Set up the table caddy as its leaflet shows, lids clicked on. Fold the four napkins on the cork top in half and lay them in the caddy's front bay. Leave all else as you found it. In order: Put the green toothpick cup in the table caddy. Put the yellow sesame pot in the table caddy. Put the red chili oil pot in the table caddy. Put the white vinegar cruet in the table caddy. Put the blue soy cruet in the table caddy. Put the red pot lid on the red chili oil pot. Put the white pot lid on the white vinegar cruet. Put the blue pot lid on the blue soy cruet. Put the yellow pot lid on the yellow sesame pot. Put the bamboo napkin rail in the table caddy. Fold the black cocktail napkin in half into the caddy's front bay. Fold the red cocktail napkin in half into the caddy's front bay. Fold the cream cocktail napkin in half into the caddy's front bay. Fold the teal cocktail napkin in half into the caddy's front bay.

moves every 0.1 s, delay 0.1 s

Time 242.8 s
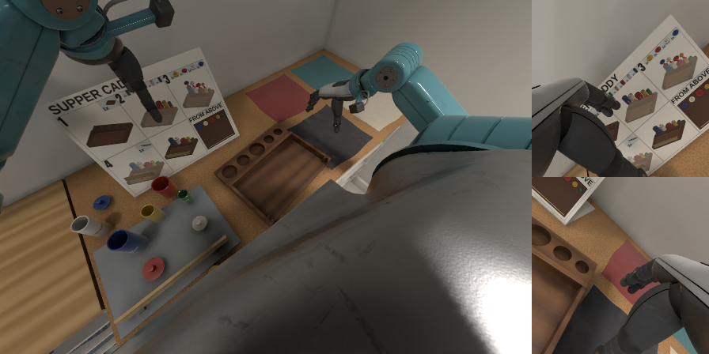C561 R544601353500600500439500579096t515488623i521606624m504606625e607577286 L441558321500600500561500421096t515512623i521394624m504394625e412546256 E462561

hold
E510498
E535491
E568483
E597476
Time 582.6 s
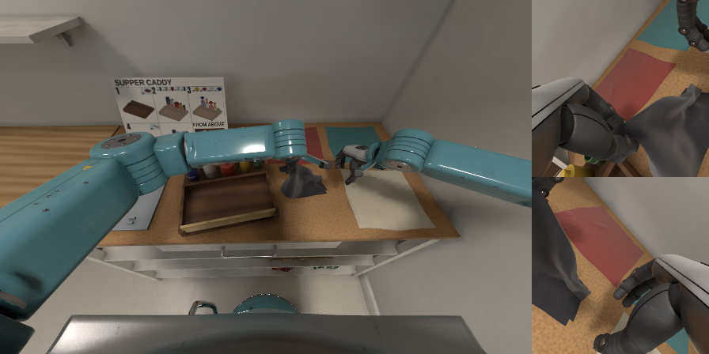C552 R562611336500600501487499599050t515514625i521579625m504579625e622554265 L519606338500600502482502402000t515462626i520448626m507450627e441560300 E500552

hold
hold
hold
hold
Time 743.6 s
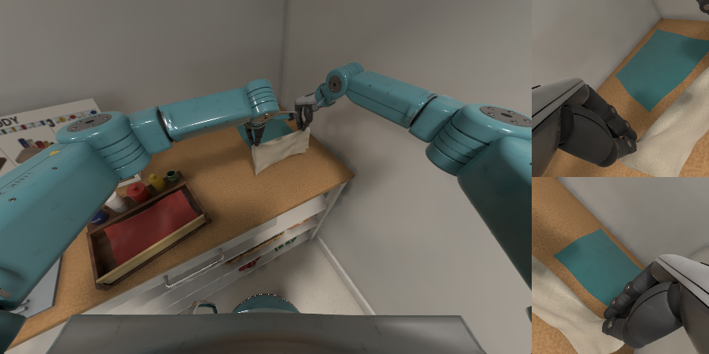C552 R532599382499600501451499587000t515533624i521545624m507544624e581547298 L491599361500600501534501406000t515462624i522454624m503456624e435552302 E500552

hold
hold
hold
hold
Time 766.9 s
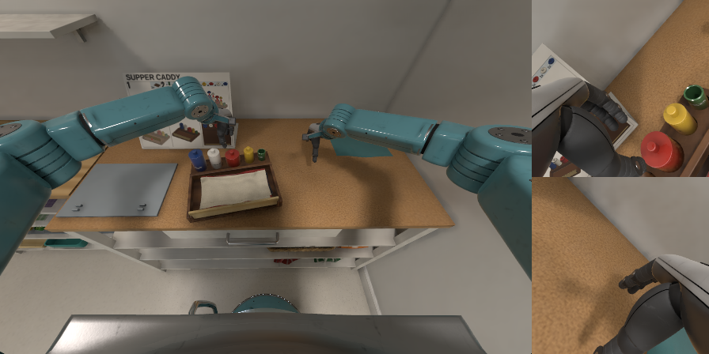C552 R545619374500600502497498600096t515488623i521601626m504606625e588553292 L466601367500600501485501401048t515485624i521422625m504422625e405551292 E500552

L501500500 B548459498
B547460498
B545463498
B541466498
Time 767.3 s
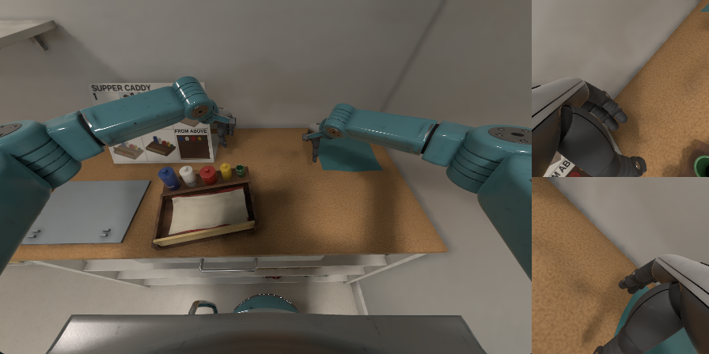C552 R544619374500600502497498600096t515488623i521601626m504606625e590553294 L466601367500600500485500401048t515485624i521422625m504422625e407551295 E500552

B536470498
B529476499
B521483499
R499499499500500500500 B512490499
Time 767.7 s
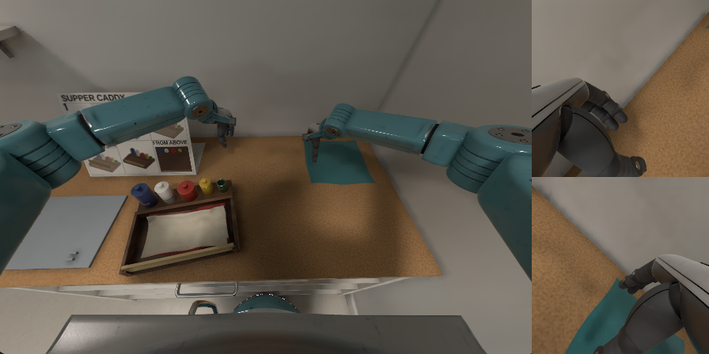C552 R544619374500600501497499600096t515488623i521601626m504606625e589553292 L466601367500600500485500401048t515485624i521422625m504422625e405551293 E500552

hold
R499499499
hold
hold
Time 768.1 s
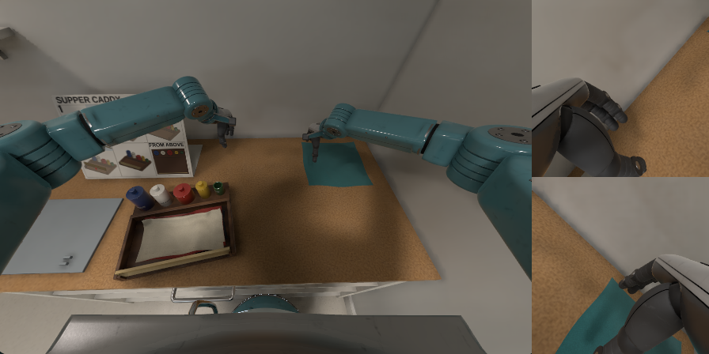C552 R545619374500600502497498600096t515488623i521601626m504606625e590553294 L466601367500600501485501401048t515485624i521422625m504422625e407551295 E500552

hold
hold
hold
R500502500
R501505501
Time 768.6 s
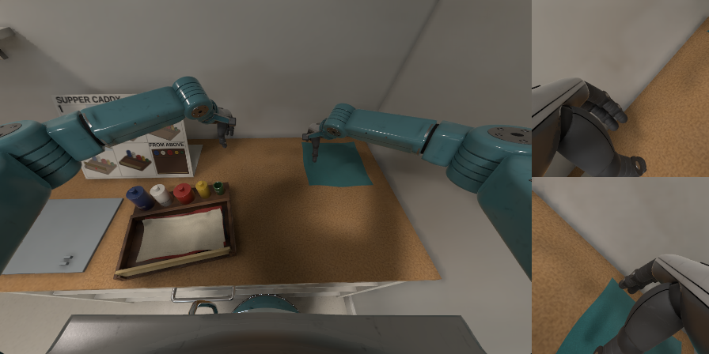C552 R545619374500600502497498600096t515488623i521601626m504606625e590553294 L466601367500600500485500401048t515485624i521422625m504422625e407551295 E500552

R501509501
R501511501
R501514502500501500500
R502517503
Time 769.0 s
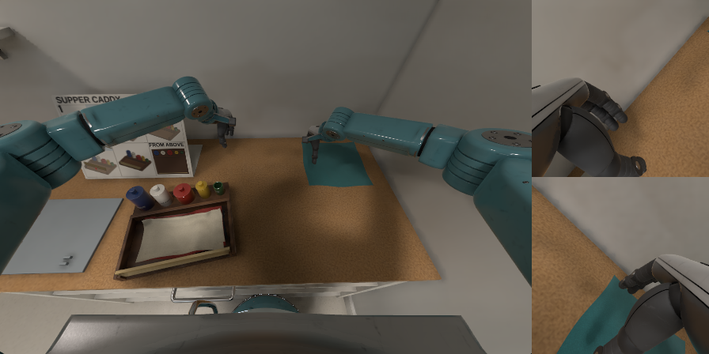C552 R545623374500600501497499600096t515488623i521601626m504606625e589555294 L466601367500600500485500401048t515485624i521422625m504422625e407551295 E500552

R502520503
R502520503
R501519502500501500500
R501517501
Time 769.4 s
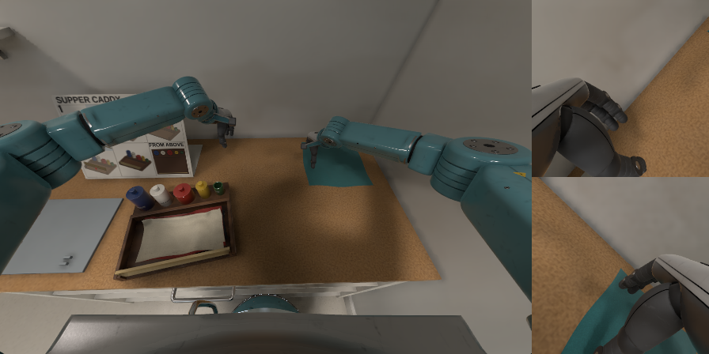C552 R546631376500600501498499600096t515488623i521601626m504606625e586560294 L466601367500600500485500401048t515485624i521422625m504422625e407551295 E500552

R501515500
R500512501
R500508501
R500505500
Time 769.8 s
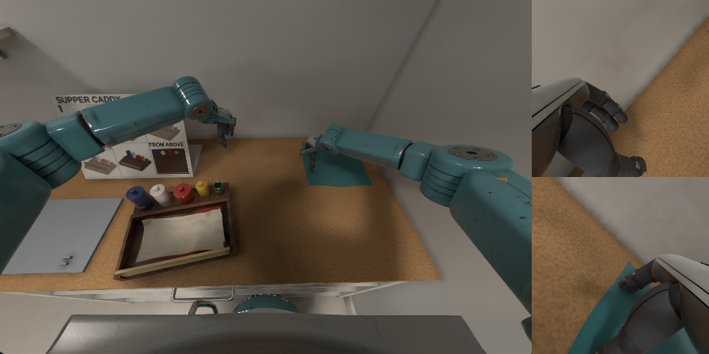C552 R546638376500600501499499600096t515488623i521601626m504606625e583563294 L466601367500600500485500401048t515485624i521422625m504422625e407551295 E500552

hold
R500502500500500500500
hold
hold
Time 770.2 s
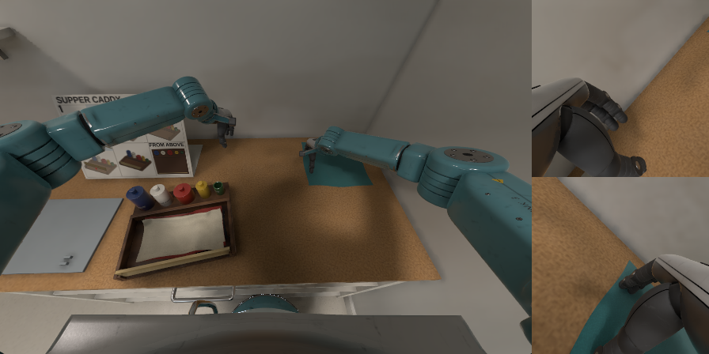C552 R546638376500600502499498600096t515487623i521601626m504605625e583563294 L466601367500600500485501401048t515485624i521422625m504422625e407551295 E500552

R498502499
R494502499500500500500m501502500
R489502499
R485502498
R482502498e489499504
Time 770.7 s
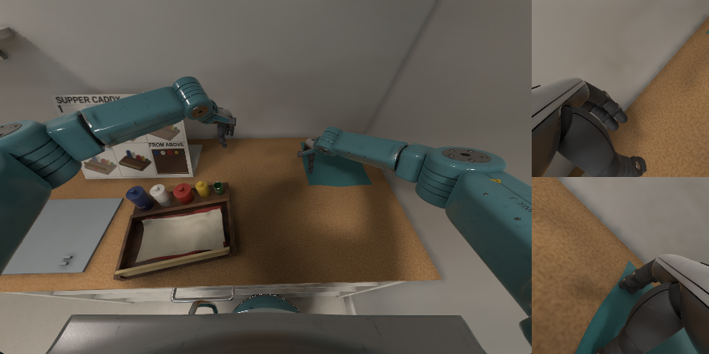C552 R544638376501600503499498600096t513487623i521601626m504607625e582564294 L466601367500600500485500401048t515485624i521422625m504422625e407551295 E500552

R481502498t503501501
R481502498i500505499
R484502498t504501501i500506498
R488502499t505501501m501499500
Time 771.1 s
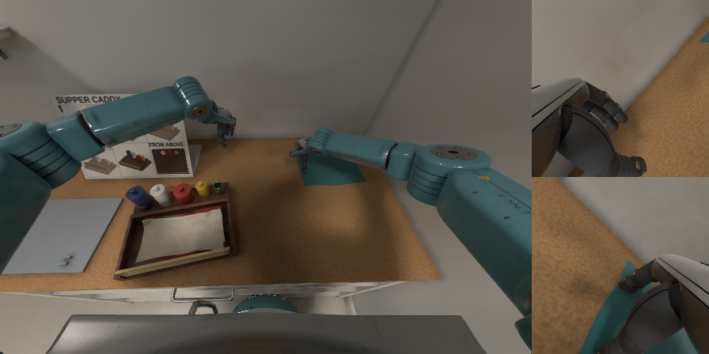C552 R538638376501600502499498600096t513487623i521602625m504607625e578563295 L466601367500600500485500401048t515485624i521422625m504422625e407551295 E500552

R492502499i500501500
R495502499t505501501
hold
Rt505501501
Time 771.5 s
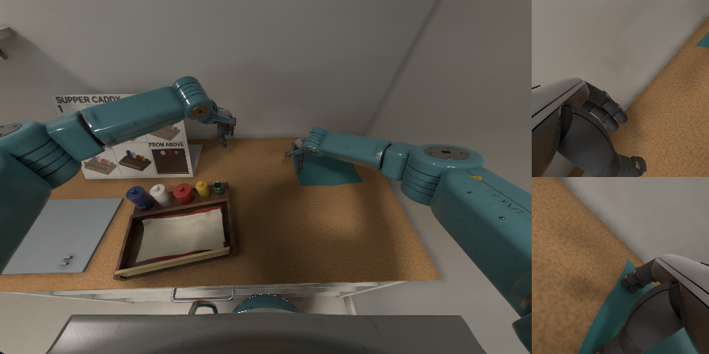C552 R535638376501600502499498600096t514487623i521606624m504607625e576564296 L466601367500600500485501401048t515485624i521422625m504422625e407551295 E500552

hold
hold
R495502499m500499500
R492502499t504502501
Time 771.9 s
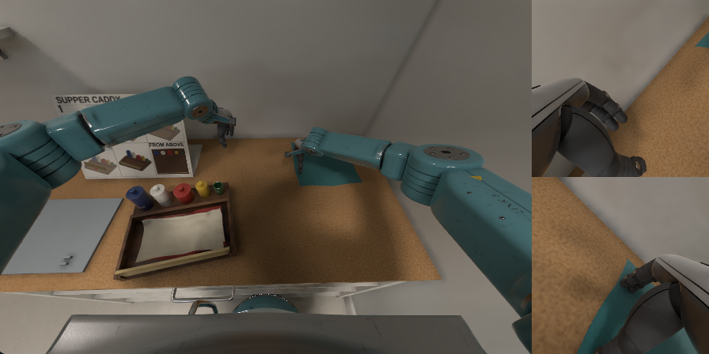C552 R534638376501600502499498600096t516487623i521605625m504607625e576564296 L466601367500600500485501401048t515485624i521422625m504422625e407551295 E500552

R488502499500501501500
R485502499500502501500m501499500
R482502498500502500500
R479502498500502500500
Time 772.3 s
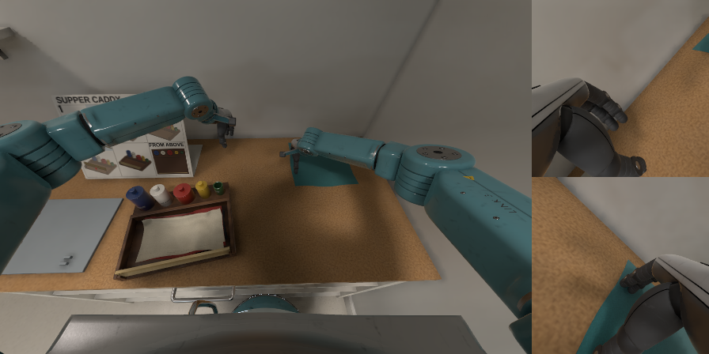C552 R530638375500600502500498600096t516488623i521605625m504606625e573564296 L466601367500600500485500401048t515485624i521422625m504422625e407551295 E500552

R478502498500503500500t503502501
R478502498
R481502498501502500500
R485502498
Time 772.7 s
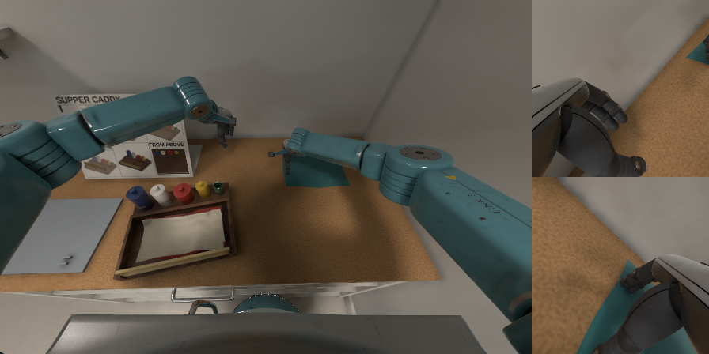C552 R522638375501600502503498600096t516488623i521605625m504606625e566565297 L466601367500600500485500401048t515485624i521422625m504422625e407551295 E500552

R489502499500501501500t503501501
R492503499500501501500m499500500
R495502499t504501500
hold
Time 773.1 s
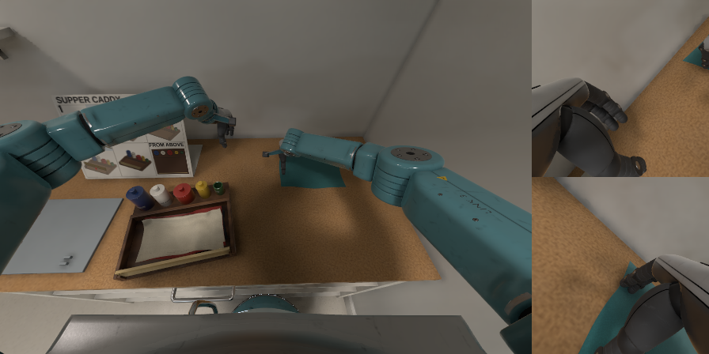C552 R518638375500600502505498600096t514488623i521605625m504606625e563566297 L466601367500600500485501401048t515485624i521422625m504422625e407551295 E500552

Rt505501501
Rt504501501m501500501
hold
Rt504500500
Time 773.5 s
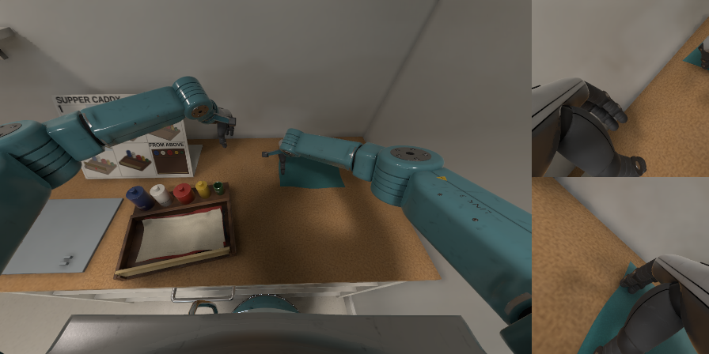C552 R518638375500600502505498600096t515489623i521605625m504606625e563566297 L466601367500600500485501401048t515485624i521422625m504422625e407551295 E500552

hold
Rt503500500
R496503499m501500500
R493503499t502500500
R489503498e490498501
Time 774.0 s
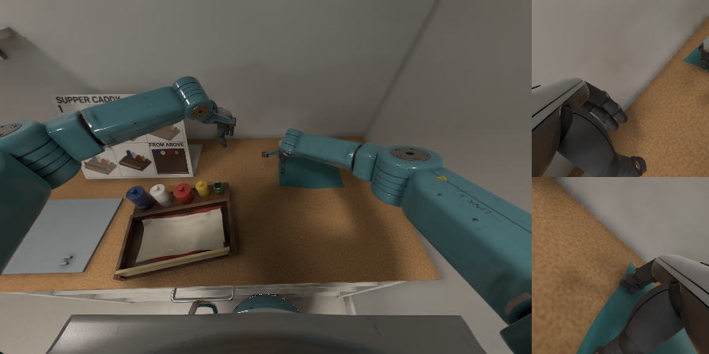C552 R518638375500600502505498600096t516488623i521605625m504606626e562566297 L466601367500600500485501401048t515485624i521422625m504422625e407551295 E500552

R484503498
R480503498500499500500m501500500
R477502497
R476502497t504501500
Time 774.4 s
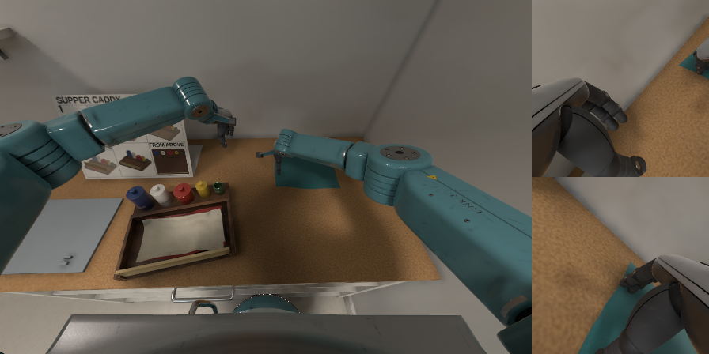C552 R512638374501600502504498600096t515487623i521605625m504607625e557565297 L466601367500600500485501401048t515485624i521422625m504422625e407551295 E500552

R476502497
R480502497m501499500
R483502497500499500500t503502500e485506496
R488502498
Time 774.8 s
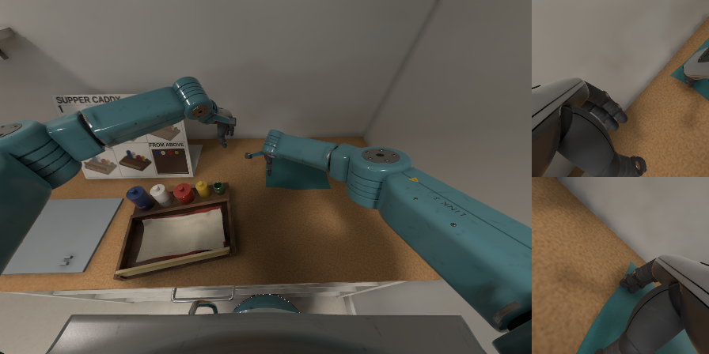C552 R504638374501600502504498600096t516488623i521605625m504607625e549566296 L466601367500600500485500401048t515485624i521422625m504422625e407551295 E500552

R492502499t502502500m501499500
R495502499t502502500
Rt502503501
Rt502503501
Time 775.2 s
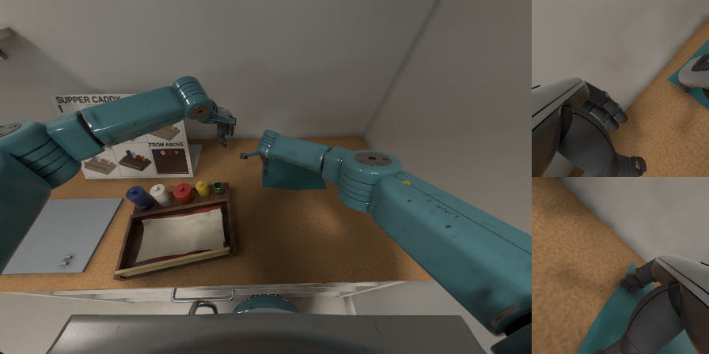C552 R501638373501600502503498600096t517490622i521605625m504607625e546567295 L466601367500600500485501401048t515485624i521422625m504422625e407551295 E500552

R498502500t501502500
Rm501498500
hold
hold
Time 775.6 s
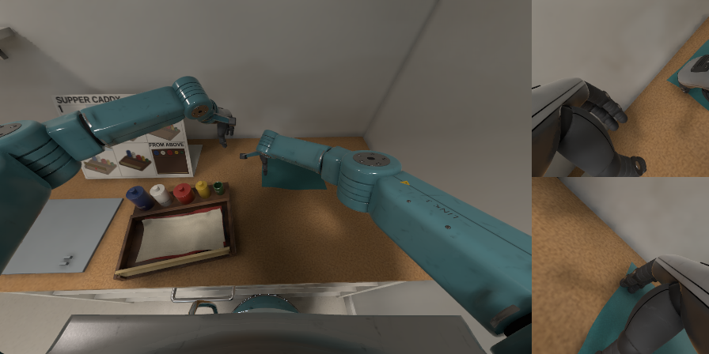C552 R500638373501600502503498600096t516491622i521605625m504606625e545567295 L466601367500600500485501401048t515485624i521422625m504422625e407551295 E500552

hold
Rm500499501
hold
hold
hold
Rt500501500
hold
hold
hold
hold
hold
hold
hold
hold
hold
Rt500501500
hold
hold
hold
Rt499501500
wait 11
Rt500501501
Rm500500501
hold
hold
Rt500501500m501500500
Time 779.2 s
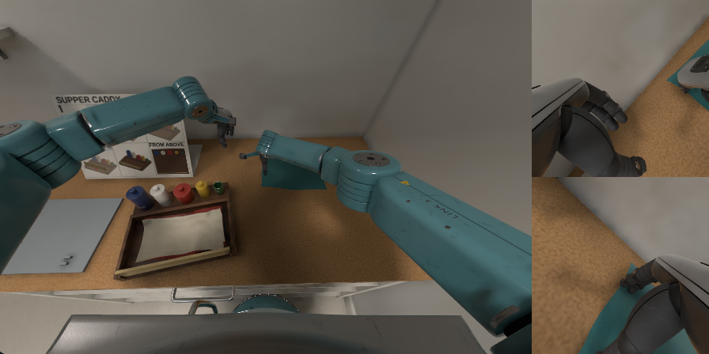C552 R500638373501600503503497600096t515491623i521605625m504606626e545567295 L466601367500600501485501401048t515485624i521422625m504422625e407551295 E500552

hold
hold
Rm501500500
Rm501500499
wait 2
Rt501501500
hold
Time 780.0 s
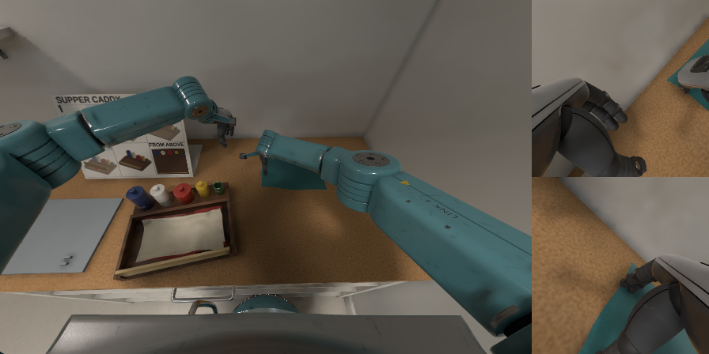C552 R500638373501600502503498600096t516491622i521605625m504606625e545567295 L466601367500600500485501401048t515485624i521422625m504422625e407551295 E500552

hold
Rm500500501
hold
hold
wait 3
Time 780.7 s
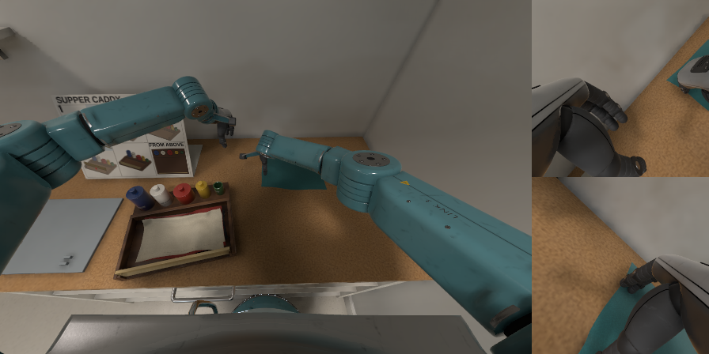C552 R500638373501600503503497600096t516492622i521605625m504606625e545567295 L466601367500600501485501401048t515485624i521422625m504422625e407551295 E500552

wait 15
Rt501501500
hold
hold
hold
hold
hold
hold
hold
hold
hold
hold
hold
hold
Rm500499500
hold
R500501500 L501501500
R500498500 L502502500
R501493500t502501500 L505505499
R502487500t500498501 L508507498
R503487500500499500500t499496501m500501500 L508506498
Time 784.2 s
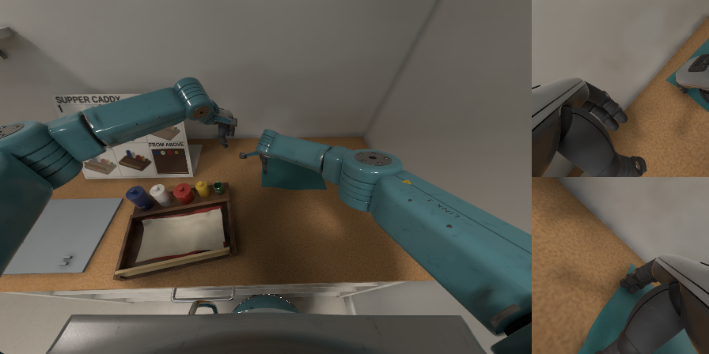C552 R500637373500600502503498600096t517492622i521605625m504606625e547566296 L467602367500600500485500401048t515485624i521422625m504422625e407552295 E500552

R502492500 L504504499
Rt499498500 L501502500
hold
hold
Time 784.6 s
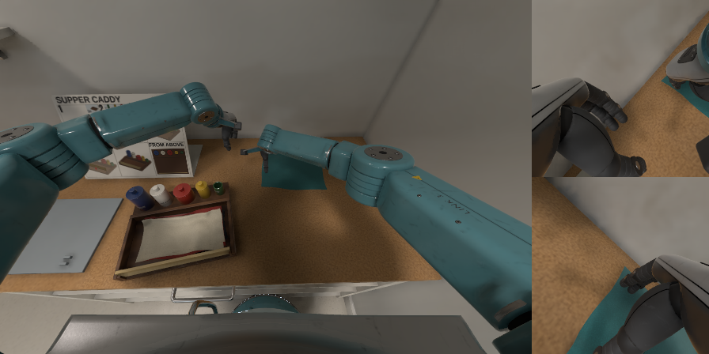C552 R501633373501600502502498600096t516488623i521605625m504607625e550565297 L470604366500600500485500401048t515485624i521422625m504422625e409553295 E500552

hold
hold
hold
R499501499
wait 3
R510495500t499504501i500495501m500495500 L507505500
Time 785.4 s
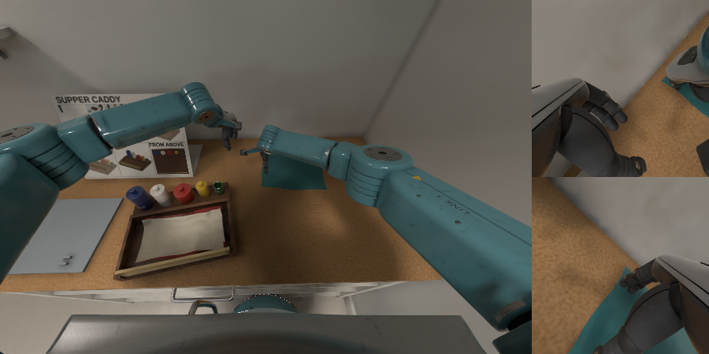C552 R501633373500600502502498600096t516488623i521605625m504607625e550565297 L470604366500600500485500401048t515485624i521422625m504422625e409553295 E500552

R520491500t499510502i500490501m500490500 L515510501
R528491500t500511501i500489500m500488500 L520513502
R531494499499499500500t500513500i500493499m500488500 L521514503
R531495500t500510500i500492499m500488500 L520514503
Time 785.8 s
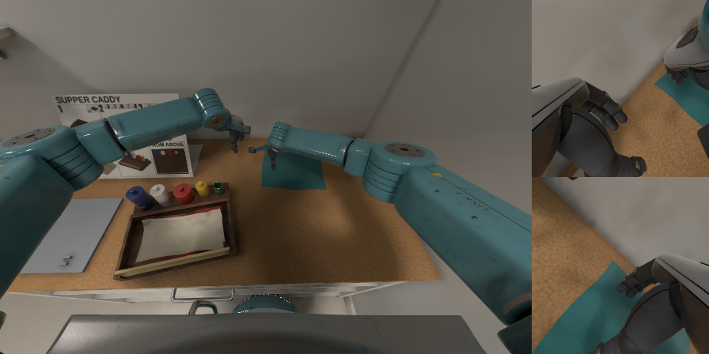C552 R509630372500600503502497600081t515498625i521593626m504596625e558564298 L476608367500600500485500401048t515485624i521422625m504422625e413555297 E500552

R531496500500499500500t500511500i500489500m500488500e531494499 L520514503
R531497499t500512500i500488500m500488500e530494498 L520514503
R532498499t500503500i500499500m500499500e529496496 L521514503
R532499499t501515498i500492499m500496499e527497494 L521513503
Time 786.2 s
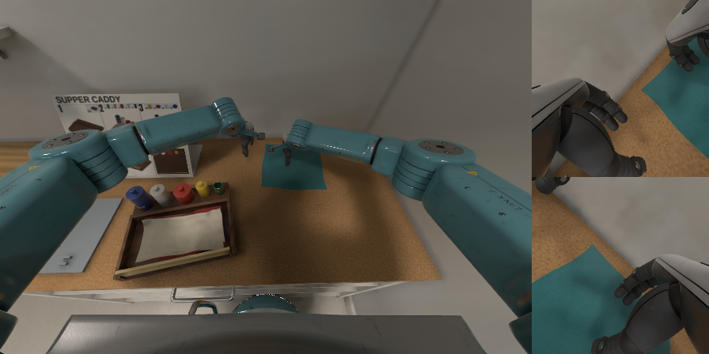C552 R524628372500600503501497600054t515512625i521581625m504581625e575562297 L486615368500600500485500401048t515485624i521422625m504422625e424559299 E500552

R532500500499499500500t500502500i500496500m500496500 L521514503
R531501500t500503500m500495500 L521514503
R531502499500499500500t500509499i500493500m500495500 L520514504
R529501499t499500500i501500500m500499500 L518512503
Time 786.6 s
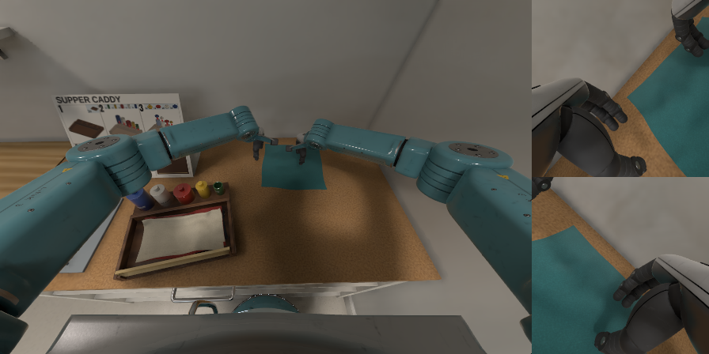C552 R536629372500600502500498600046t516517624i521577625m504578625e583561295 L493620370500600500485500401048t515485624i521422625m504422625e432561299 E500552

R526501499i500502500 L517511502
R521501500i500504500 L514509502
R516501500t500497500m500501500 L510507502
R511501500 L507505502
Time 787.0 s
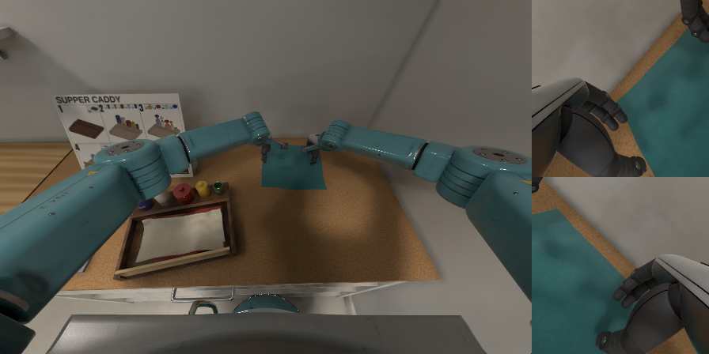C552 R547629372500600502499498600045t515517624i521577625m504577625e591561291 L500625371500600500485500401048t515485624i521422625m504422625e442563299 E500552

R507501500500499500500 L505503501
R504500500
hold
hold
